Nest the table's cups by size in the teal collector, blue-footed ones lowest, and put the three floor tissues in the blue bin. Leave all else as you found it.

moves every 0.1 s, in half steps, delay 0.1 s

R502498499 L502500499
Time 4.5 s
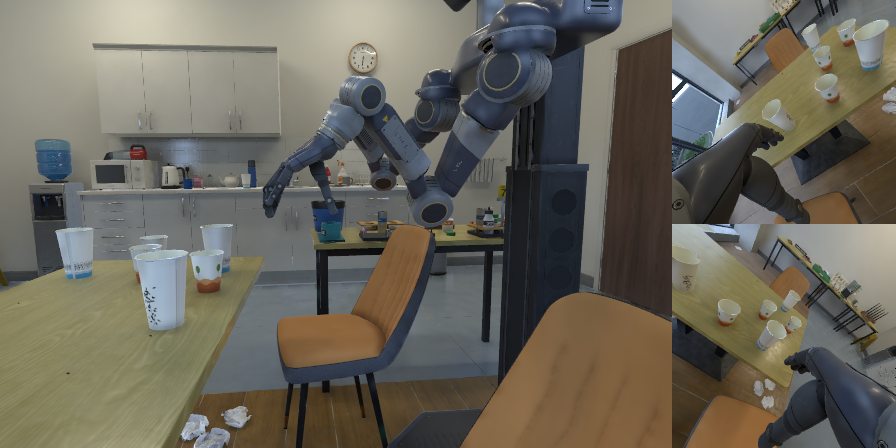C507 R480507536500600500400500492096t515488623i521606624m504606625r487607622l472604602e544502589 L486519432500600500600500508096t515512623i521394624m504394625r487393622l472396602e555518468

L489500493504498502500
L469498484511494504500
L444500476519488505500
L422502468523484507500
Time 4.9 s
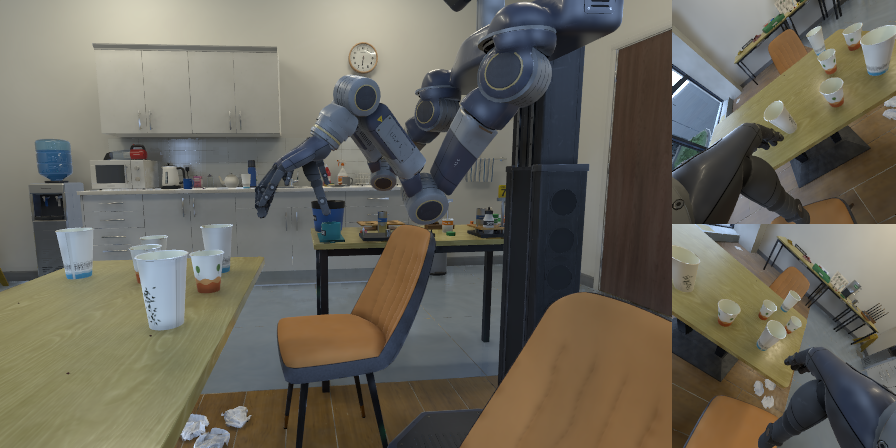C507 R480507536500600500400500492096t515488623i521606624m504606625r487607622l472604602e544502589 L477519429497599510599501514096t515512623i521394624m504394625r487393622l472396602e549515468

L411504464528482509500
L410506462529482510500e435456486
L410508465530480512500e442456483
L411512469529480510500e450462476
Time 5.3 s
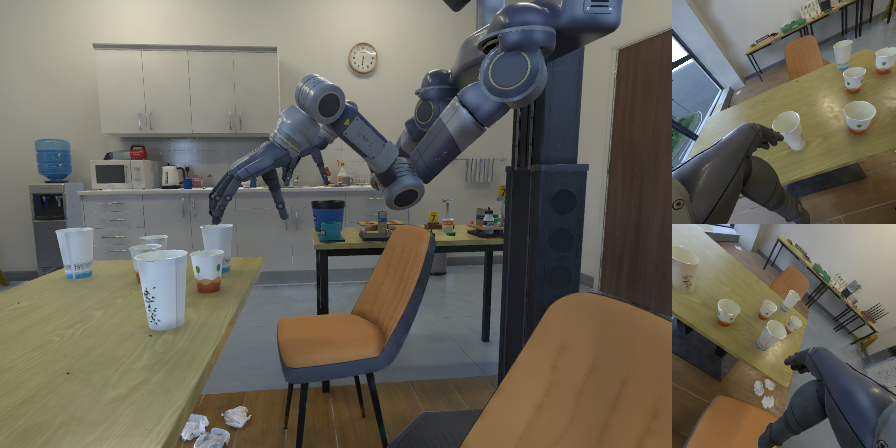C507 R480507536500600500400500492096t515488623i521606624m504606625r487607622l472604602e544502589 L456521422488594531596503528096t515512623i521394624m504394625r487393622l472396602e535506465

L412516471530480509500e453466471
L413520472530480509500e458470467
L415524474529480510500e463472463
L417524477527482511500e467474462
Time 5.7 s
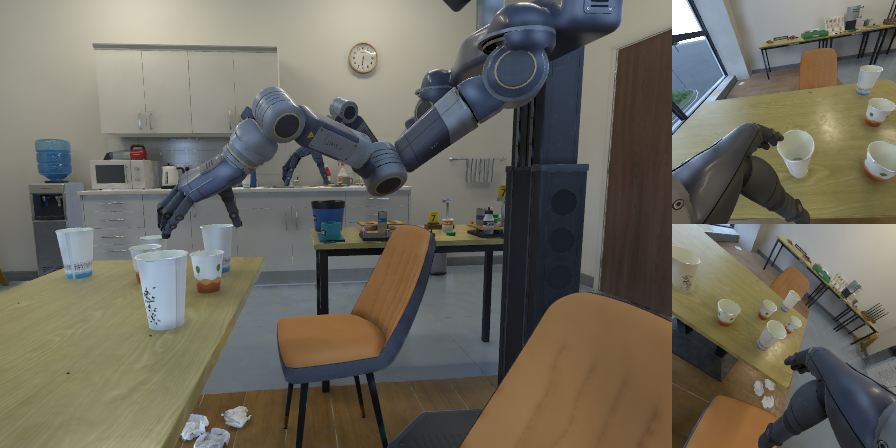C507 R480507536500600500400500492096t515488623i521606624m504606625r487607622l472604602e544502589 L436525417477584548591501542096t515512623i521394624m504394625r487393622l472396602e526498457

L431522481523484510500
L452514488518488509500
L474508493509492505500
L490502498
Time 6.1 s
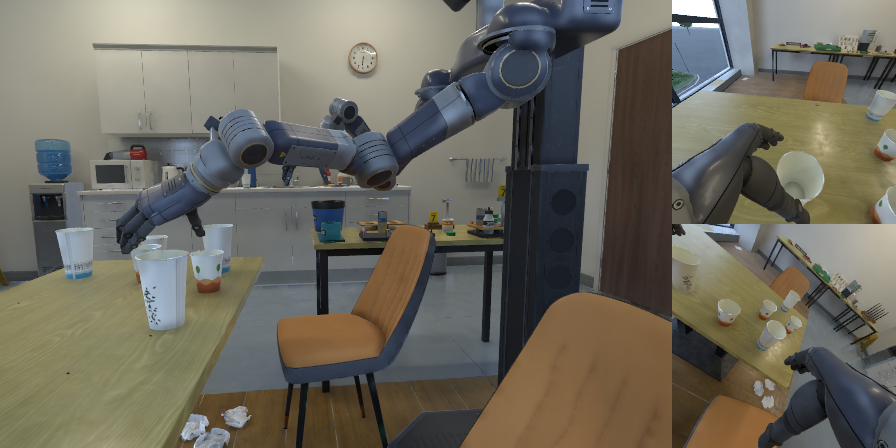C507 R480507536500600500400500492096t515488623i521606624m504606625r487607622l472604602e544502589 L427528415470577556588500548096t515512623i521394624m504394625r487393622l472396602e521495451

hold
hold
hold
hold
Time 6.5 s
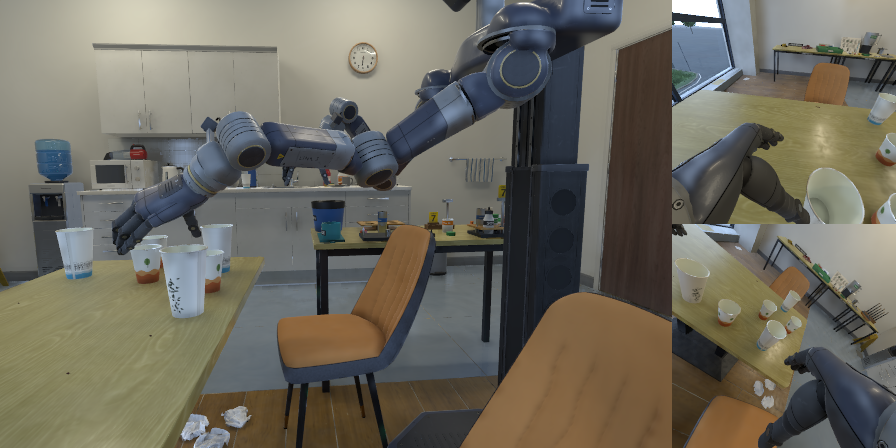C507 R480507536500600500400500492096t515488623i521606624m504606625r487607622l472604602e544502589 L426528415469578555587500549096t515512623i521394624m504394625r487393622l472396602e521495451

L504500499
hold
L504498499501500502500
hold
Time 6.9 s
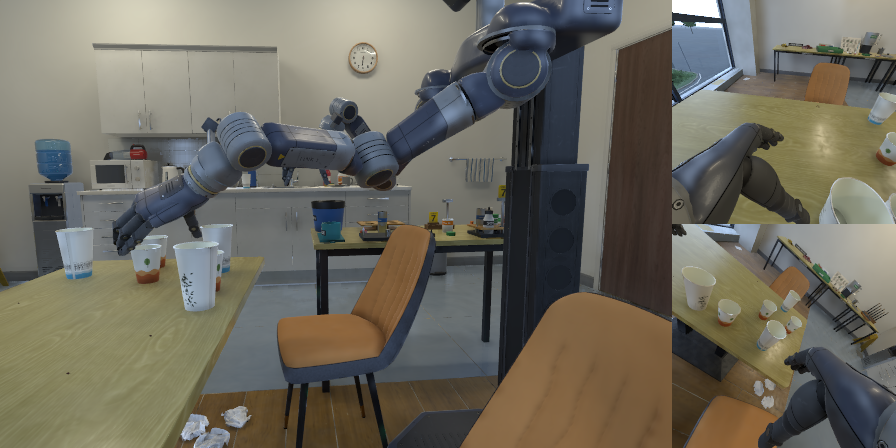C507 R480507536500600500400500492096t515488623i521606624m504606625r487607622l472604602e544502589 L427528415469577555587500549096t515512623i521394624m504394625r487393622l472396602e521495451

hold
L503500500
L506500513500504500500
L509498534500508500500
L513498554500514500500
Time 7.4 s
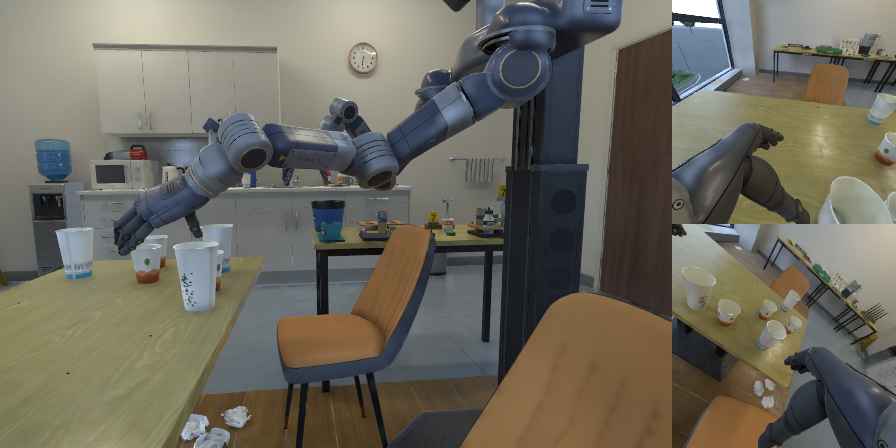C507 R480507536500600500400500492096t515488623i521606624m504606625r487607622l472604602e544502589 L427528417470577556588500547096t515512623i521394624m504394625r487393622l472396602e522496453

L517498566501518502500
L518500570501520502500e513502528
L516500567500518500500
L512498552502514499500
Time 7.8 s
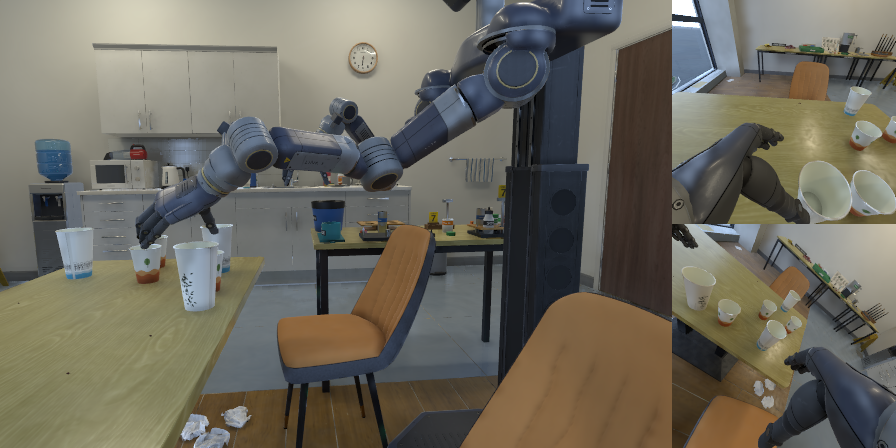C507 R480507536500600500400500492096t515488623i521606624m504606625r487607622l472604602e544502589 L430528431477577560594501535096t515512623i521394624m504394625r487393622l472396602e526497459

L508498532502510499500
L506498513500506500500
hold
hold
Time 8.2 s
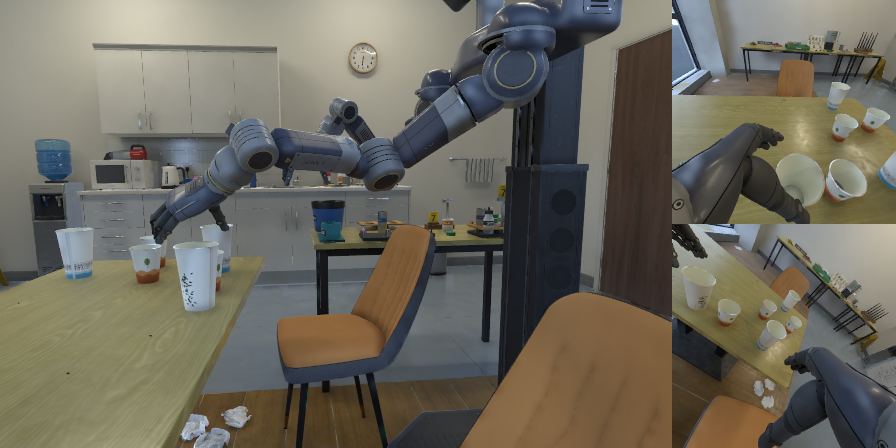C507 R480507536500600500400500492096t515488623i521606624m504606625r487607622l472604602e544502589 L432528438482577561596500529096t515512623i521394624m504394625r487393622l472396602e527498461

hold
hold
L501514507
L498530517
L496540524
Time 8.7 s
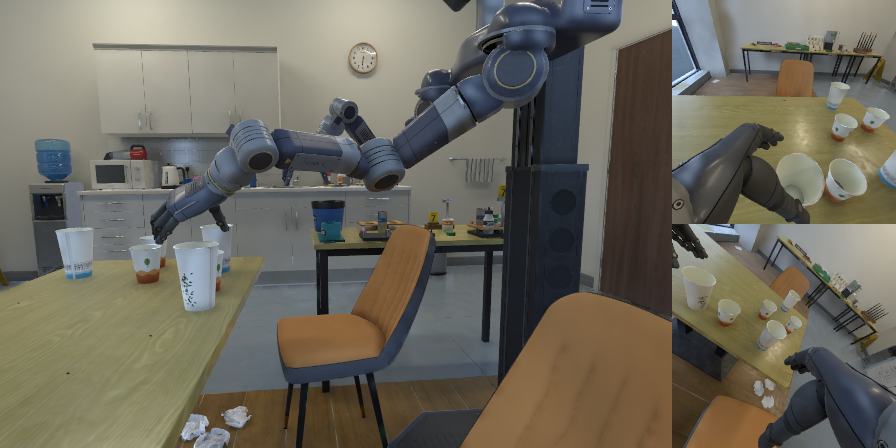C507 R480507536500600500400500492096t515488623i521606624m504606625r487607622l472604602e544502589 L431531440482577561596500529096t515512623i521394624m504394625r487393622l472396602e528499461

L495542522
L495538519500500500500
L497530515
L499516508
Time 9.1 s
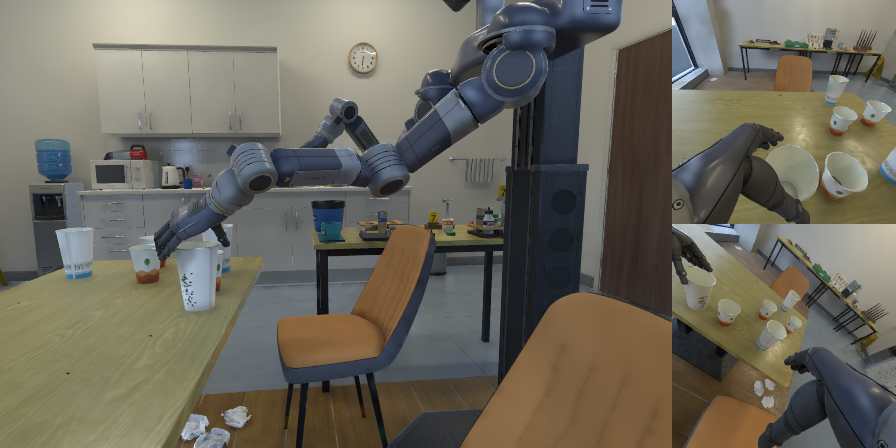C507 R480507536500600500400500492096t515488623i521606624m504606625r487607622l472604602e544502589 L430539444482577561596500528096t515512623i521394624m504394625r487393622l472396602e529501461

hold
hold
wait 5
Lt500492501i500508501m500508500r500508500l500506503
Lt500489501i500512501m500512500r500512500l500509505
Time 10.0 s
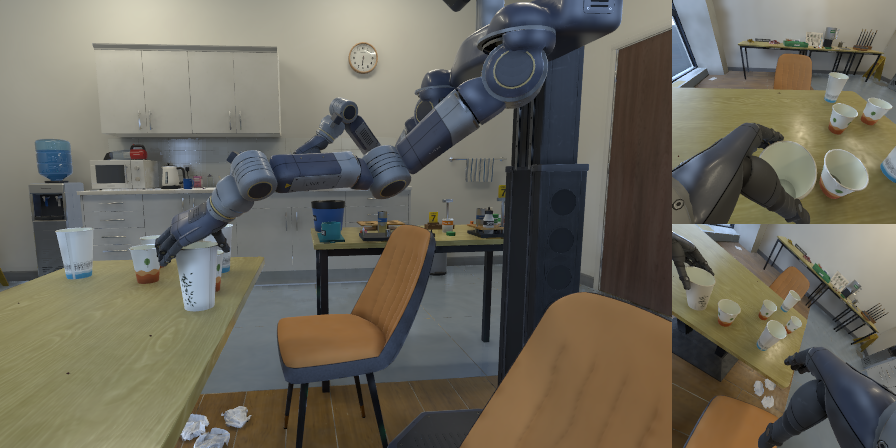C507 R480507536500600500400500492096t515488623i521606624m504606625r487607622l472604602e544502589 L430540445482577561596500529096t515511624i521396625m504395625r487395622l472397603e530502461

L502500499t500492501i500512501m500512500r500512500
Lt500498501i500499500m500499500r500505500l500503502
Lt500495502i500499501m500496500
Lt500491502i500501501m500496500
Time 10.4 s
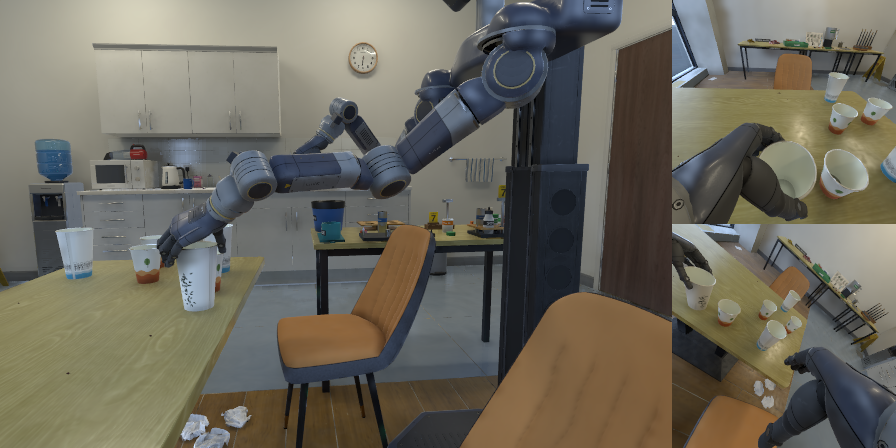C507 R480507536500600500400500492096t515488623i521606624m504606625r487607622l472604602e544502589 L430540445482577561596500529088t515505624i521402625m504403625r488406622l472404607e530502461

Lt500492501i500505501
Li499506501m500501500l500499500
Li499507501
L502496499m500502500r500501500
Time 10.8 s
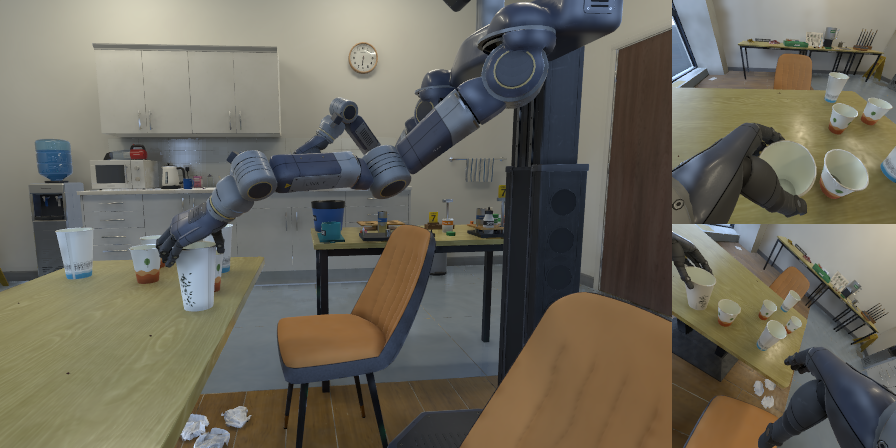C507 R480507536500600500400500492096t515488623i521606624m504606625r487607622l472604602e544502589 L430540445482577561596500529084t516501625i521402626m504402625r488405622l472405607e530502461

L503476497t499495500i500506501l500501500
L502450499t500494500
L501422504e486468514
L500404510t500494500i500506500m500502500r500502500l500501501e481458518
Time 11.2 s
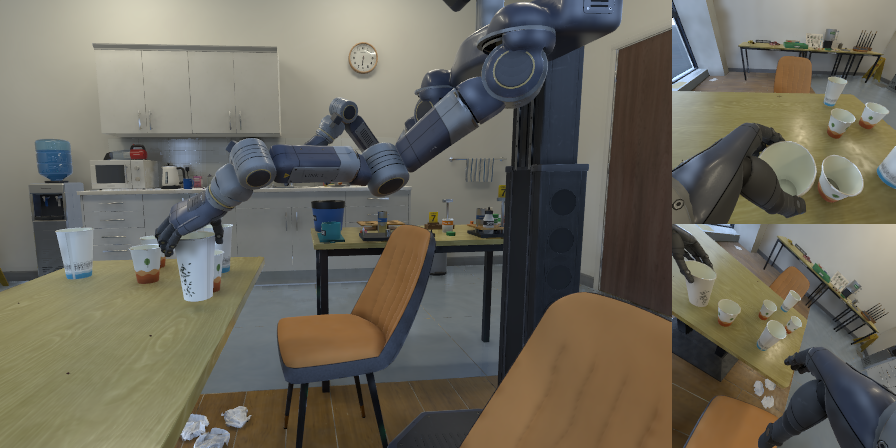C507 R480507536500600500400500492096t515488623i521606624m504606625r487607622l472604602e544502589 L429531445482577561596500529081t515499625i521404626m504403625r488406622l472406607e528498463

L495400525e484456521
L488408543t500494500i500506500m500503500r500503500l501502501
L482422564500498500500t501493501i500506501m500503500r500503500l501503501
L476436576i500507501m500503500r500503500l500503501
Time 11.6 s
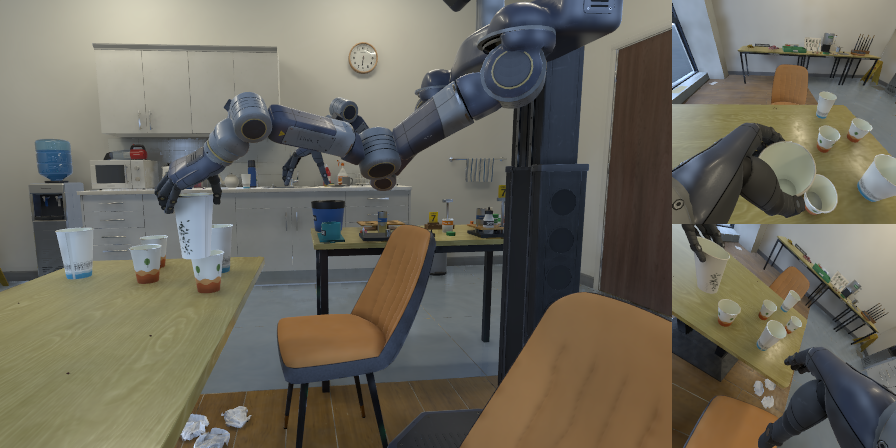C507 R480507536500600500400500492096t515488623i521606624m504606625r487607622l472604602e544502589 L426509457481577561596500530076t515497625i521406625m504406625r488410622l473408608e526490468

L475448587500498500500
L475456590501496502500
L476466594e506470526
L480472599501498502500t501493500m500501500r500501500
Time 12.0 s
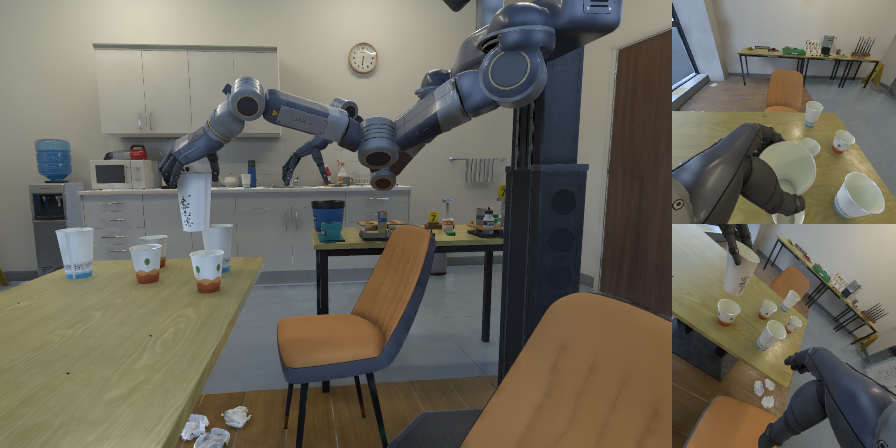C507 R480507536500600500400500492096t515488623i521606624m504606625r487607622l472604602e544502589 L420501477480577561595500531075t515497625i521407626m504407625r488411622l472410609e527483474

L484480601500496500500
L488490600500496500500
L493498603501496502500
L498508602501496502500t500496500i499504500
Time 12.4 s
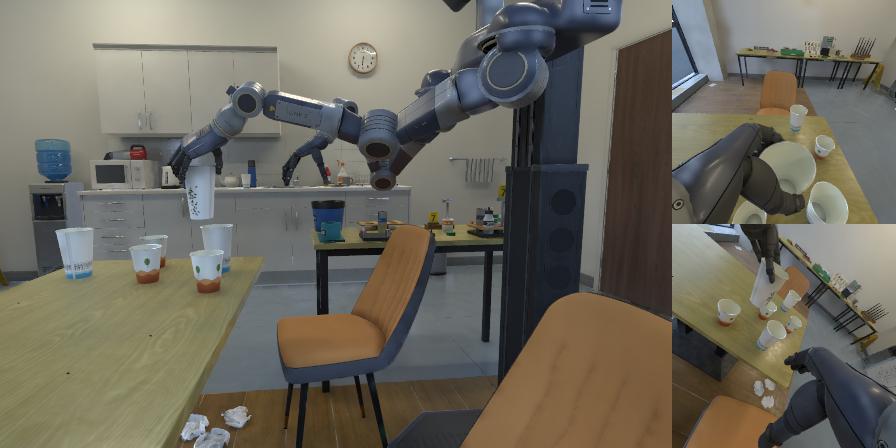C507 R480507536500600500400500492096t515488623i521606624m504606625r487607622l472604602e544502589 L417499500478577560594500534073t515496625i521408626m504408625r488412622l472410609e529480479

L501516600500496500500t500497500
L502518591500496500500t500498500i499503500
L503516570t500499500i500502500m500499500
L504512546501498502500t501500500i500501500
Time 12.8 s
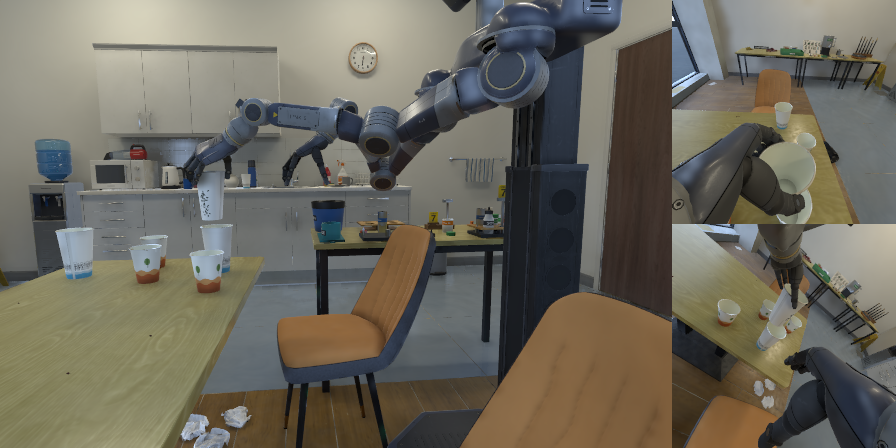C507 R480507536500600500400500492096t515488623i521606624m504606625r487607622l472604602e544502589 L416503517477577559593500536073t515496624i521408625m504408625r488412622l472410609e529478480

L504504520t500501500
Lm500499500
Li501500500
hold
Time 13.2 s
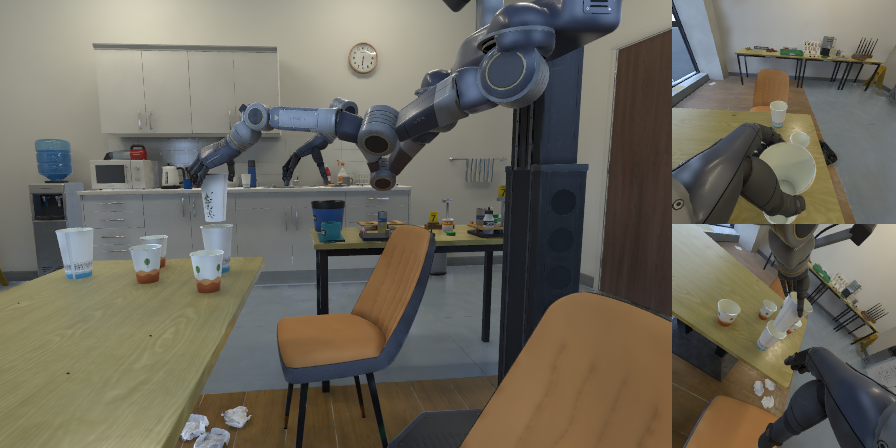C507 R480507536500600500400500492096t515488623i521606624m504606625r487607622l472604602e543502589 L416504520476577560593500536075t515498624i521408625m504407625r488412622l472410609e529477480

Lt500498500i500502500m500501500r500501500l500501500
hold
hold
Lr500501500l500501500
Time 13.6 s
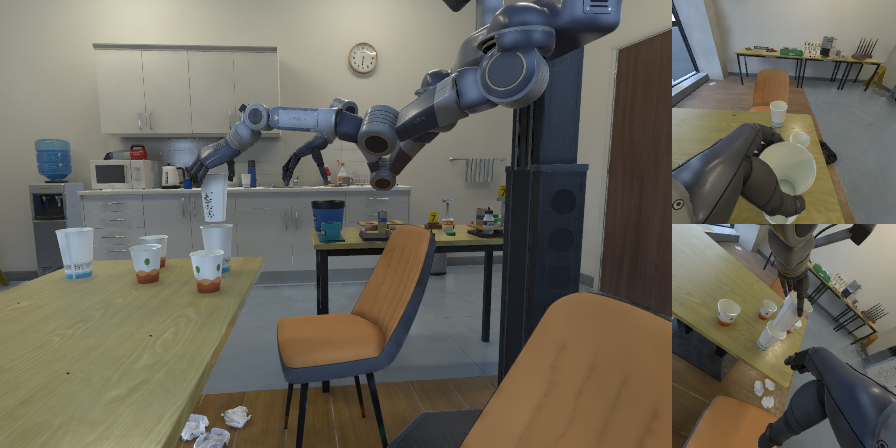C507 R480507536500600500400500492096t515488623i521606624m504606625r487607622l472604602e544502589 L416504520477577560593500536075t515498624i521408625m504408625r488412622l472411609e529477480

hold
hold
L505520496i500501500
L505544496500498500500e499514496
L503560497e498518491
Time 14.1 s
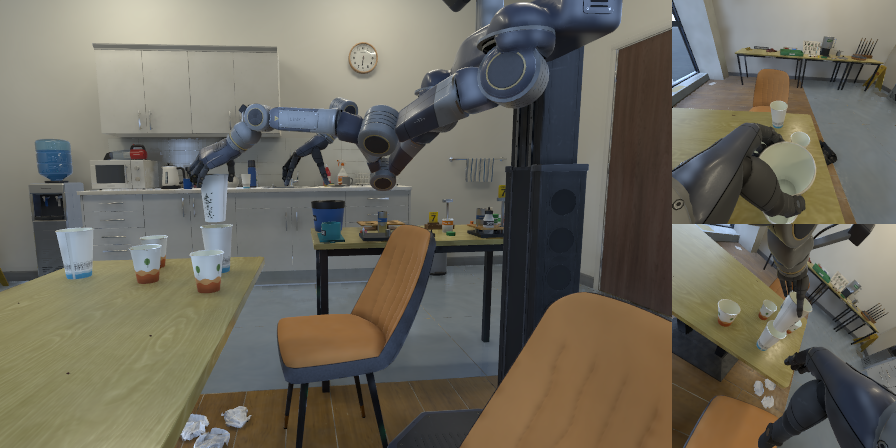C507 R480507536500600500400500492096t515488623i521606624m504606625r487607622l472604602e544502589 L417509520476577560593500537075t515498624i521408625m504408625r488413622l472412609e530479479

L503568497t499499500e497522487
L503574497
R503498497 L504570499
L506556498t500499500
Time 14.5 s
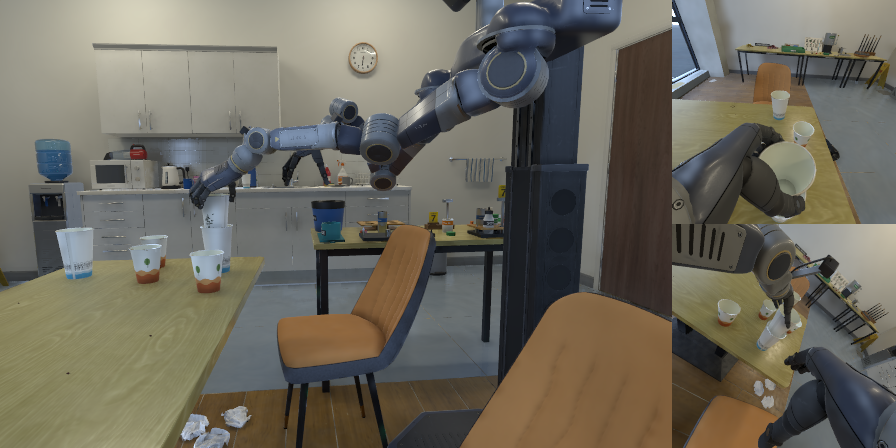C507 R480507536500600500400500492096t515488623i521606624m504606625r487607622l472604602e544502589 L416522520476577559593500537075t515498624i521408625m504408625r488413622l472412609e529484476

L505540496
L503522497
hold
hold
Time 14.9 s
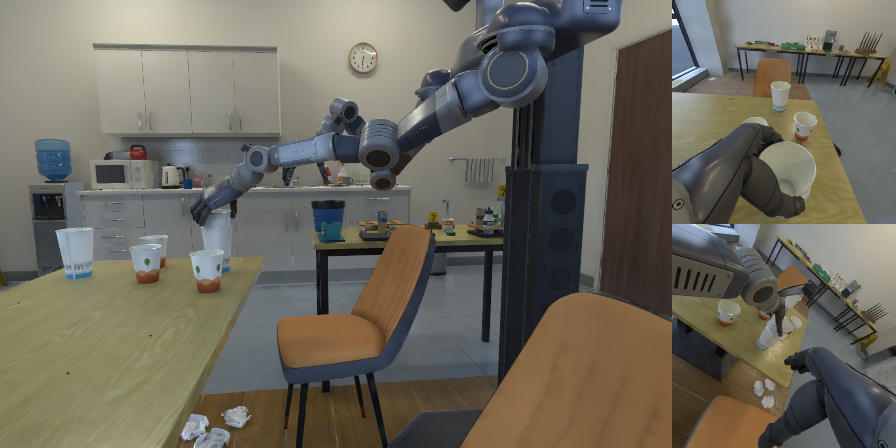C507 R480507536500600500400500492096t515488623i521606624m504606625r487607622l472604602e544502589 L416530520476577559593500537075t515498624i521408625m504408625r488413622l472412609e528486474

hold
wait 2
L505496496
hold
hold
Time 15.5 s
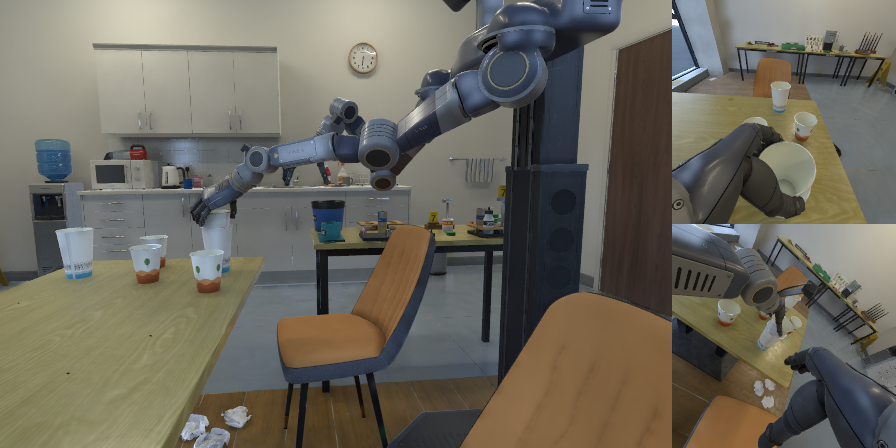C507 R480507536500600500400500492096t515488623i521606624m504606625r487607622l472604602e544502589 L416530520476577559593500537075t515498624i521408625m504408625r488413622l472412609e528486474

hold
L503496497t500499500i500501500
Lt500499500i500501500
L505494496t500502500i500498500m500498500r500498500l500498500
L505496496t500503500i500497500m500497500r500497500l500497500
Lt500505500i500495500m500495500r500495500
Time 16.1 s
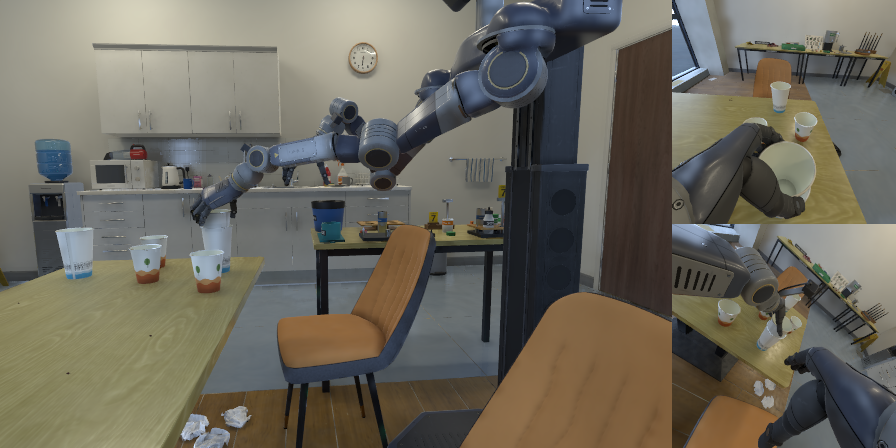C507 R480507536500600500400500492096t515488623i521606624m504606625r487607622l472604602e544502589 L417530520476577559593500537079t514500624i521406625m504406625r488412622l472409609e529486475

L505494496t500508500i500492500m500492500r500488500l500491496
L507478487t501511499i500489499m500489500r500483500l500488494
R500496497 L511462478
R493484495494502502500 L515448467499498498500l499491495
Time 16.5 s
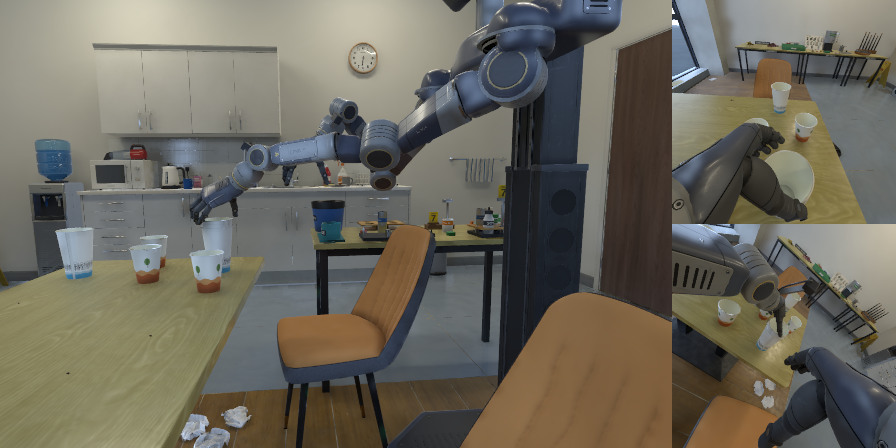C507 R480507536500600500400500492096t515488623i521606624m504606625r487607622l472604602e543502589 L417526518476577559593500537096t515511623i521395624m504395626r488395622l473401605e531487477

R484468490487504506500 L515444455496498498500l499494497
R472448484479508509500 L511442440494496499500
R464436481473510509500 L509444428492494499500e506492511
R461428475471512508500 L510448417489494499500e505490509
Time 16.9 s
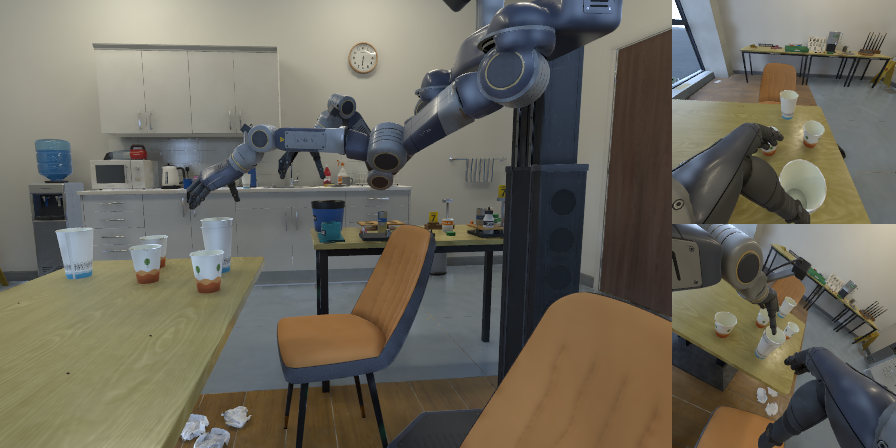C507 R474497533495599485400494498096t515488623i521606624m504606625r487607622l472604602e538500587 L419514506475579555591501540096t515513623i521394624m504394625r488393622l472396602e535487481

R463426473471514508500 L514450412487492500500
R467424472471516508500 L526452412490488503500
R472424471471516508500e463472486 L540454416494484505500
R478424469471518505500e460466486 L554458420495482507500
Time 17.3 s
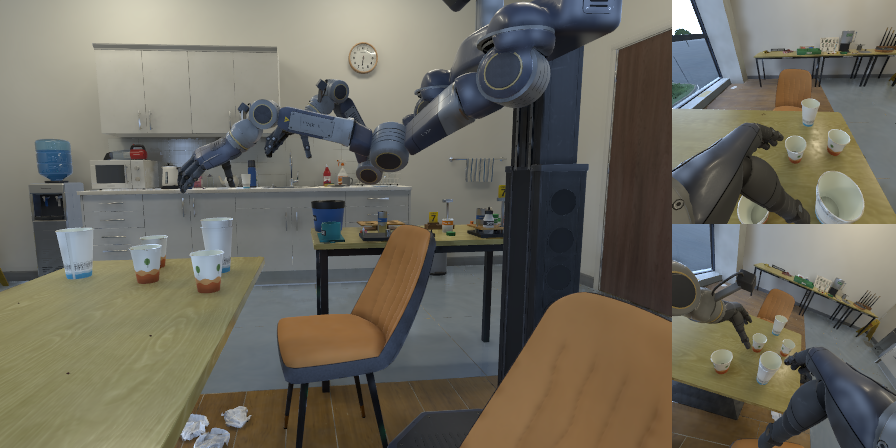C507 R466483527488594467401490509096t515488623i521606624m504606625r487607622l472604602e530494584 L423505489470583548588505547096t515512623i521394624m504394625r488393622l472396602e538489483

R481422467471518503500e457466478 L562460424498482510500
R484422464471518503500e457464476 L566462426499480511500
R487422462471518503500e460460476 L567462427498480510500
R491424461473518501500 L567464427499480508500
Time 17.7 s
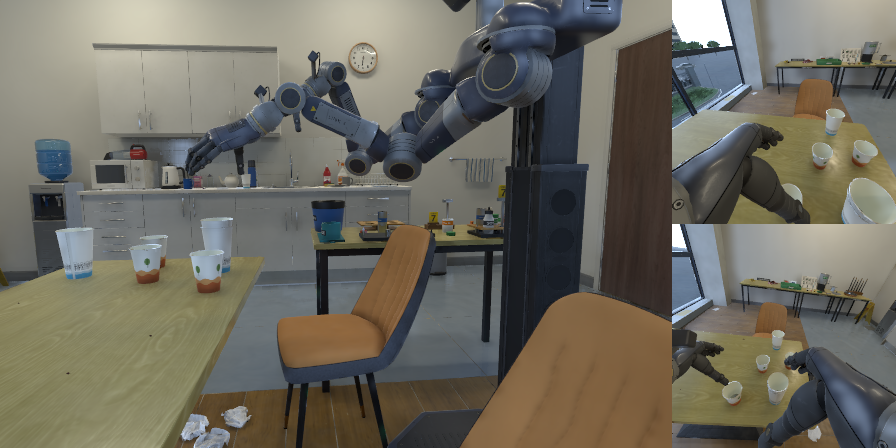C507 R461465519480584450403492525096t515488623i521606624m504606625r487607622l472604602e520486579 L436496472457581541580513559096t515512623i521394624m504394625r488393622l472396602e547495487

R495428463476518502500 L567462427500480510500
R496444470481514502500 L569464426499480511500e527514504
R498462478487508503500 L567464427498480510500
R501482489493504501500 L567462427498480510500
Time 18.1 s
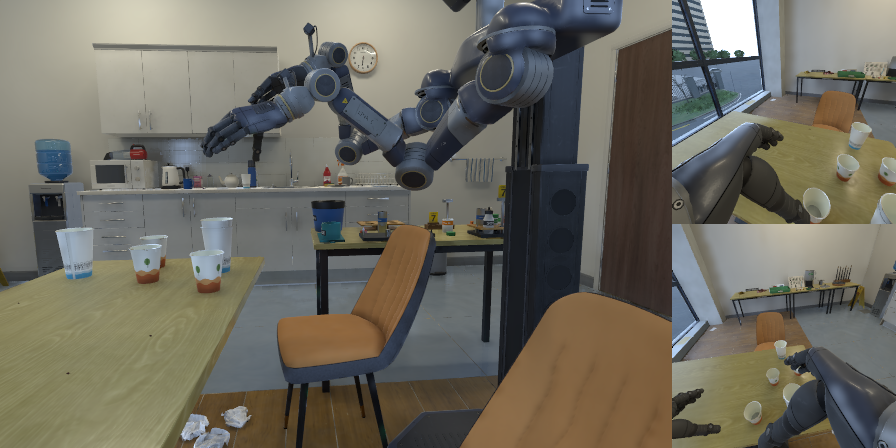C507 R459451511472574439407496537096t515488623i521606624m504606625r487607622l472604602e514479574 L452487454444577531567520571096t515512623i521394624m504394625r488393622l472396602e554499488

R503494497 L566462429498480510500
L566464429496478508500
L565464427495476507500e505498503
L564466423494474505500e500496503
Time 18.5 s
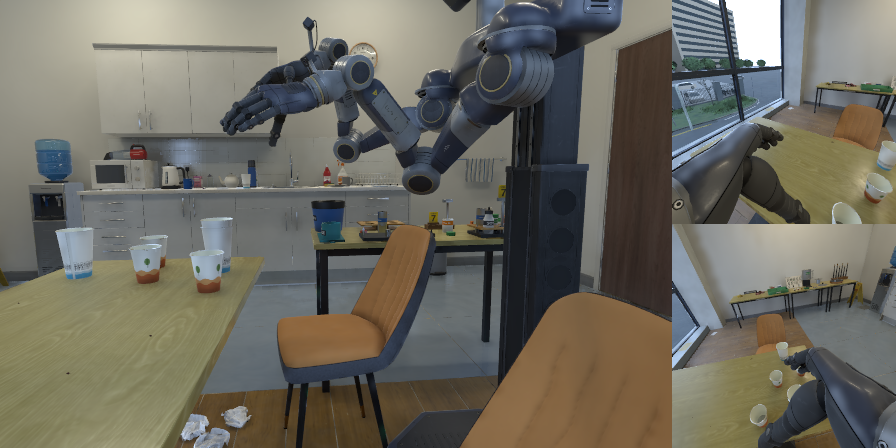C507 R459450511472573438408497538096t515488623i521606624m504606625r487607622l472604602e514478574 L464480440436574521555525580096t515512623i521394624m504394625r488393622l472396602e556501488

L561466423494474505500e493496501
L558468422490472503500e487496497
L557470421490472500500e482492497
L555472422489472499500e477490493
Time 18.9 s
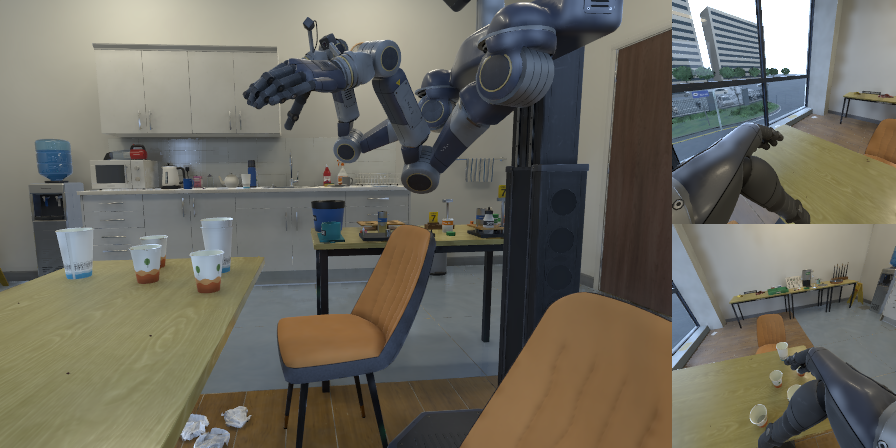C507 R459450511472573438408497538096t515488623i521606624m504606625r487607622l472604602e514478574 L479472420431573501535532588096t515512623i521394624m504394625r488393622l472396602e554500488

L551474426490472498500e474492493
L537480441492476499500e478490492
L526486459493484498500e485494494
L514492479496492498500
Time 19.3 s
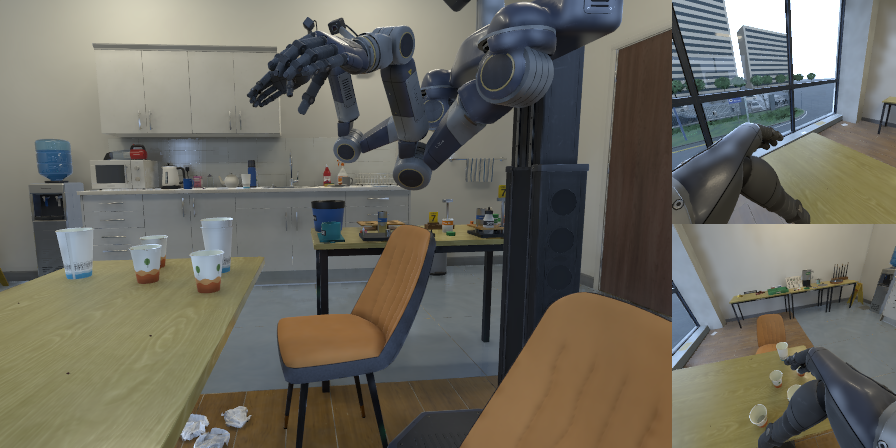C507 R459450511472573438408497538096t515488623i521606624m504606625r487607622l472604602e514478574 L487467407434573484520538590096t515512623i521394624m504394625r488393622l472396602e550497486

L507498492
hold
hold
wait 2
R503496497 L500500500
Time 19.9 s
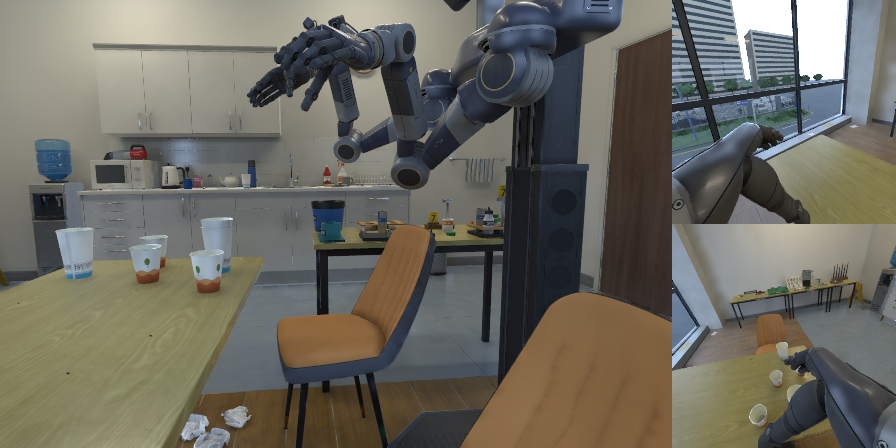C507 R459450511472573438408497538096t515488623i521606624m504606625r487607622l472604602e514478574 L488467406434573483519538590096t515512623i521394624m504394625r488393622l472396602e549497486

R505496496 L500502500
hold
hold
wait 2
B497498499
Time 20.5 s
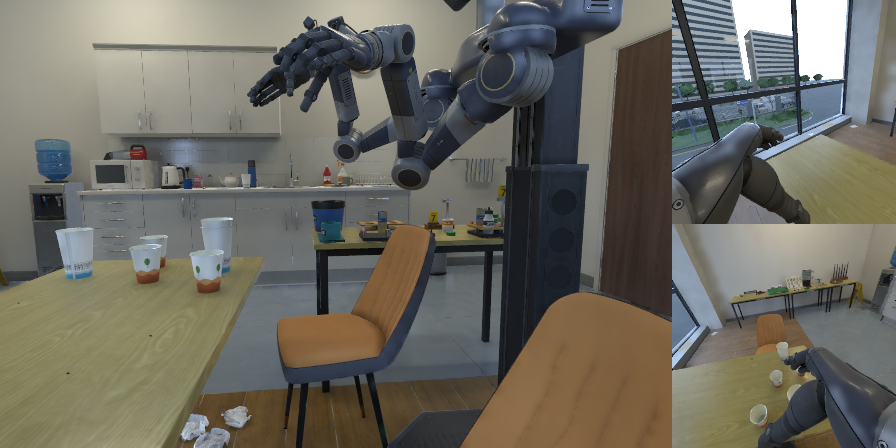C507 R460450511472573438408497538096t515488623i521606624m504606625r487607622l472604602e514478574 L487467407434573483519538590096t515512623i521394624m504394625r488393622l472396602e550498486

B494495497
B490491495
B487489493
B484486492
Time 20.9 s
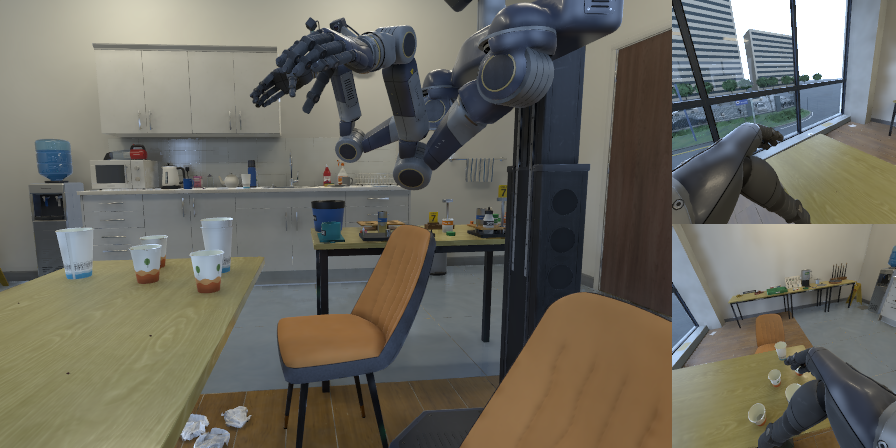C507 R464450516471573438408497539096t515488623i521606624m504606625r487607622l472604602e519478578 L490468411434573484520538590096t515512623i521394624m504394625r488393622l472396602e553498490

B482484491
B479481490
B475479488
B472477486
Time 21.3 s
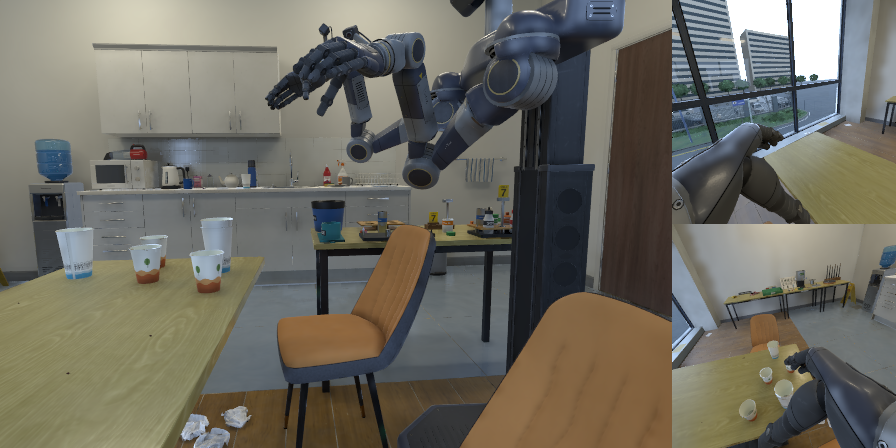C507 R473450529469573439409497542096t515488623i521606624m504606625r487607622l472604602e530478590 L496468424434574486523538590096t515512623i521394624m504394625r488393622l472396602e562498501

B470475485
B467472484
B464470483
B462468481
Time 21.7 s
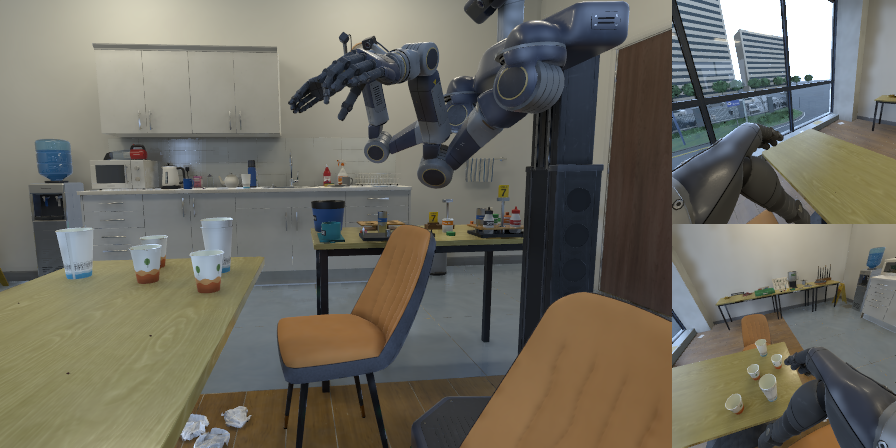C507 R487450546467573441411497546096t515488623i521606624m504606625r487607622l472604602e549478606 L505468439433573489527538588096t515512623i521394624m504394625r488393622l472396602e576498516

B460466480
B458464479
B455463478
B453461477
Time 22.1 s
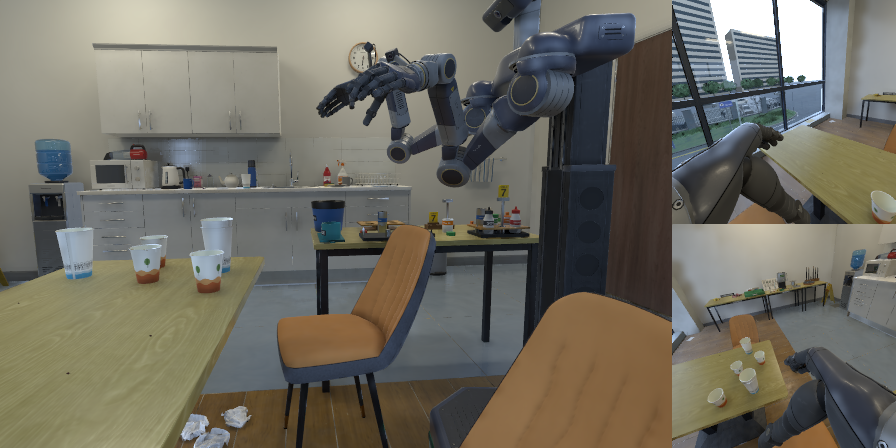C507 R511450573463573443415497552096t515488623i521606624m504606625r487607622l472604602e574478626 L522468465432573494533538586096t515512623i521394624m504394625r488393622l472396602e596498534

B451459476
B450458476
B449457475
B447456474
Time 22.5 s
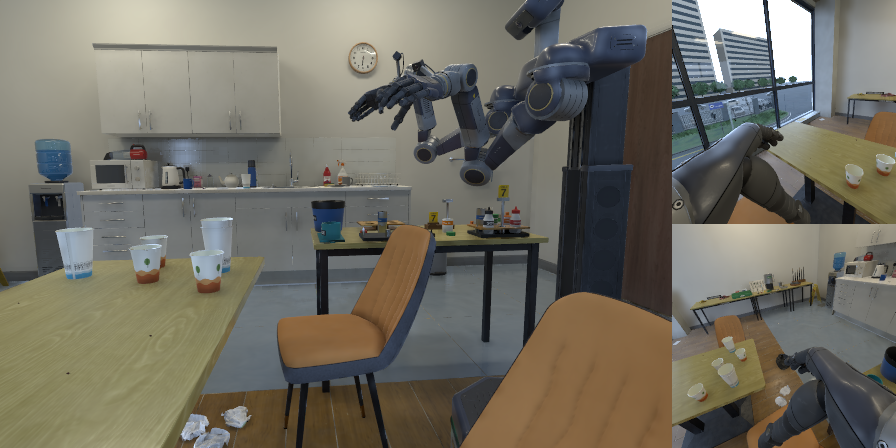C507 R539450599458573446419497558096t515488623i521606624m504606625r487607622l472604602e606478647 L541467491432573499540538584096t515512623i521394624m504394625r488393622l472396602e620498554

B446455473
B445454473
B444453473
B443453473
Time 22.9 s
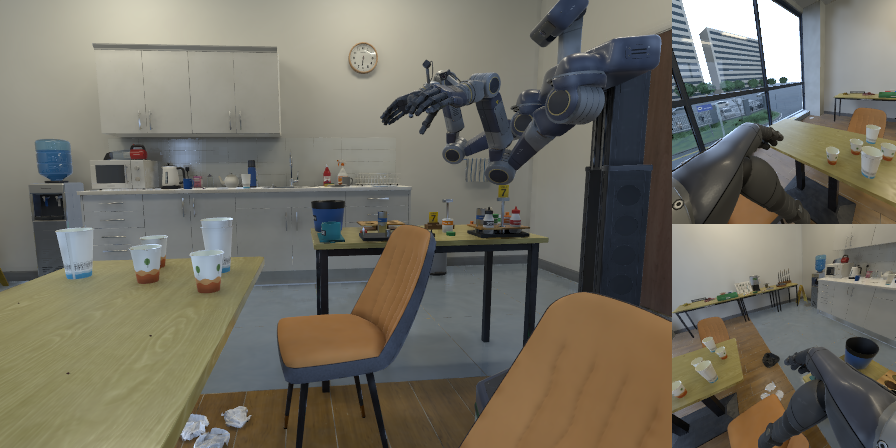C507 R571450626454573450424497565096t515488623i521606624m504606625r487607622l472604602e642478668 L565467518432573504546538580096t515512623i521394624m504394625r488393622l472396602e649498574

B442453472
B442453472
B442452472
B443452472
